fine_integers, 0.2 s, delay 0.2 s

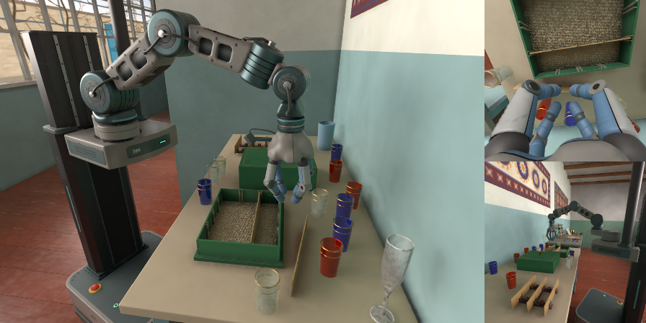R 698 34 152, 2 0 -100, 47 88 1, 28, tips 0 -24 158, 24 0 158, 0 23 158, -24 0 158. Base. Camera 933 -508 481, -52 76 -39, 83 56 -2
69845,3394,15207,7522,30288,110,2824,0,-2384,15751,2366,0,15754,0,2340,15757,-2361,0,15759,0,0,0

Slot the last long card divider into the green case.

75071,3219,12676,8366,29659,562,2844,0,-2378,15753,2355,0,15757,0,2332,15774,-2354,0,15776,-3,0,3
